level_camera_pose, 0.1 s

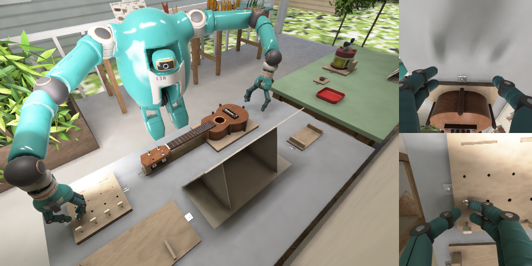R -421 596 271, 0 100 0, 80 0 60, 13, tips 0 -16 145, 12 14 147, -12 14 146. L 275 589 851, -24 96 -16, 58 1 -81, 89, tips 0 54 145, 12 -53 147, -12 -53 147. Base. Camera 646, -2 68 73, 100 3 0
R395649318500600500580500560013t500500500i500500500m500500500 L569647463476596484558501419089t500500500i500500500m500500500 B500500500

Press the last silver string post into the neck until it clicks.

R395650318500600500580500560012i500501500
